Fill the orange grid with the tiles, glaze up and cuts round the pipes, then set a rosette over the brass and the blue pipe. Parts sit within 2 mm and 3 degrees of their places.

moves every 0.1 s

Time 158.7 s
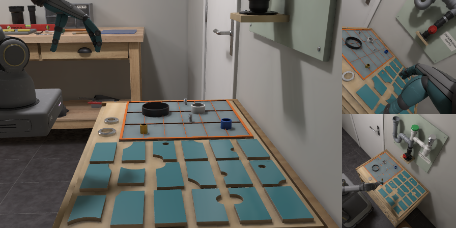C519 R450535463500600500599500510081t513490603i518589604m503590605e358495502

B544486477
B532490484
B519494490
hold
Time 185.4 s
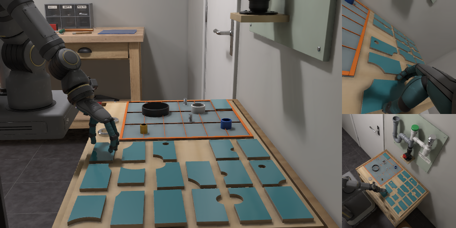C519 R461594464501600501574500432060t513503605i518576605m503576605e387491498

R501498499499555500500
R500499499499555500500e526509484
R500499499499556501500
R500499499499556501500
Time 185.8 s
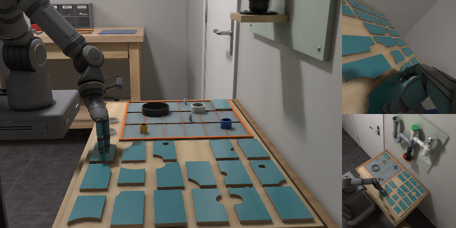C519 R461593463502600500519499402060t513503605i518576605m503576605e395493494

R500499500500555501500
R500499500500555501500e534522479
R500499500500555501500
R500500500500555501500
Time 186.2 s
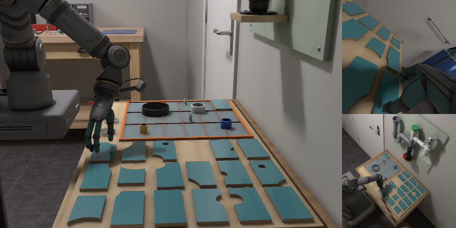C519 R461593463501600499457500410060t513503605i518576605m503576605e406500488

R500500500500555501500
R500499500500555501500
R500499500500553501500e520524486
R500499500500550501500
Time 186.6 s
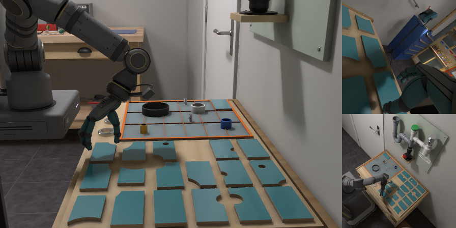C519 R461593463500600499412499452060t513503605i518576605m503576605e415507483

R500499500500542501500
R500500500500533500500
R501500500500520500500
hold
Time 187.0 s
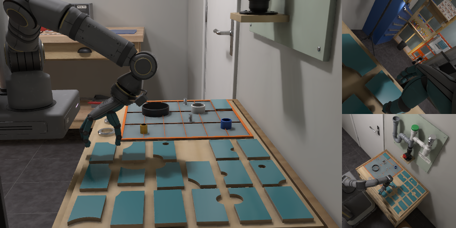C519 R460593463499600500400499492060t513503605i518576605m503576605e418512481

hold
hold
hold
R499506501
R499513501
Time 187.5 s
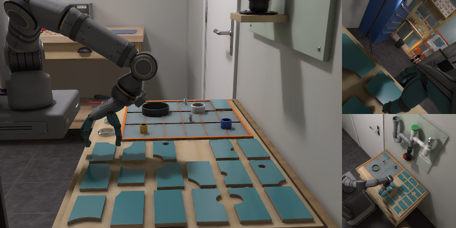C519 R461593463499600500400499495060t513503605i518576605m503576605e418513480

R499516501
R500514500t500502500i500498500m500497500
R500510500t500504500i500496500m500495500
Rt500504500i500495500m500495500
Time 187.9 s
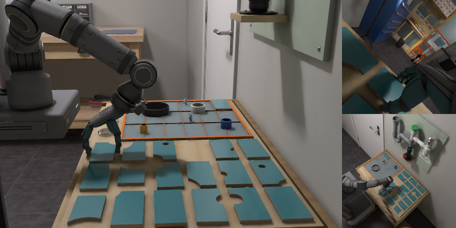C519 R460598463499600500400499495056t513504605i518574605m503573605e419515479

Rt500499500i500495500m500495500
Rt500499500i500495500m501500500
Rt500504500i500499500m500499500
R501501500t500512500i500496500m500498500
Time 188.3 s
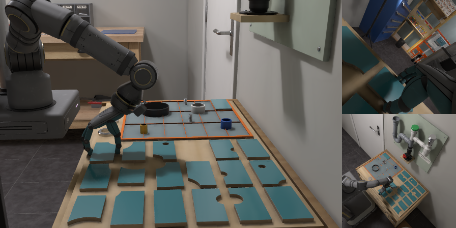C519 R460598463499600500400499495054t513504605i518570605m503571605e419515479

Rt501518499i500492500m500495500
Rt501518498i500491499m500495499
R500497500t501518498i500490499m500493499
R500489500i500489499
R504477506500495501500
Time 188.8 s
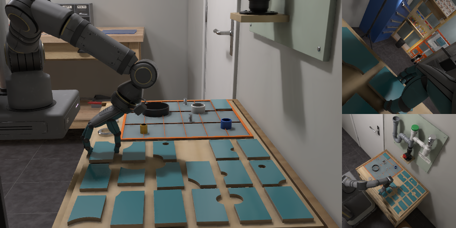C519 R460597463499600500400499495051t513507604i518570605m503571605e419515480

R512462517500485501500i499489499
R524461533500471502500
R534470547500458502500e514484522
R542484557500450503500
